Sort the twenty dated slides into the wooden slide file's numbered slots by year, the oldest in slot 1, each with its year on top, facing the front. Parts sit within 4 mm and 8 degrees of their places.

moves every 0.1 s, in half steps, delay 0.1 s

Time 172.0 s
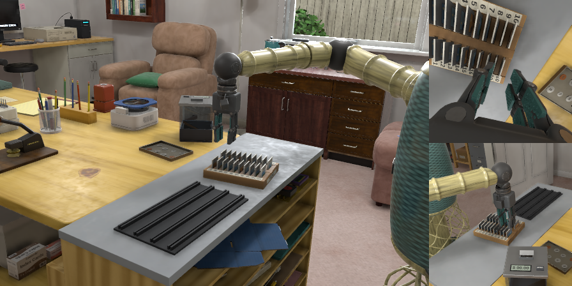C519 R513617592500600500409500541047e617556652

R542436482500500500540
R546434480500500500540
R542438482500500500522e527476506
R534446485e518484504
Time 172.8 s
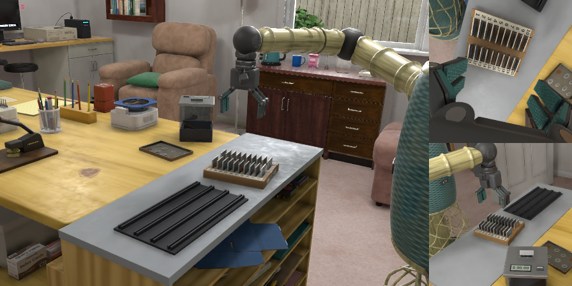C519 R525597587499600500409499541112e626546654

hold
hold
hold
R500500500
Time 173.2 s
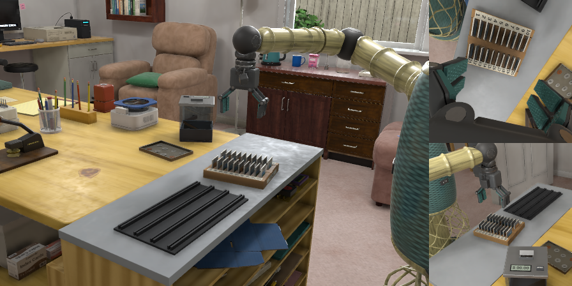C519 R525597587500600500409500541112e625546653

hold
hold
R500500500
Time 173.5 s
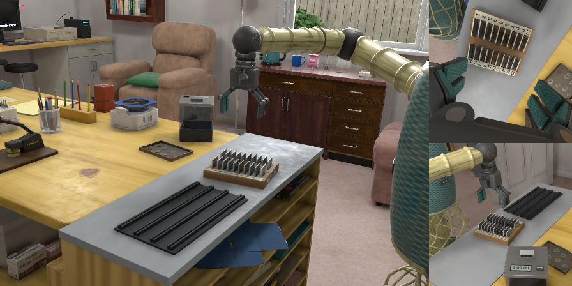C519 R525597587500600500409500541112e625546653

hold
hold
hold
hold
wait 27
done
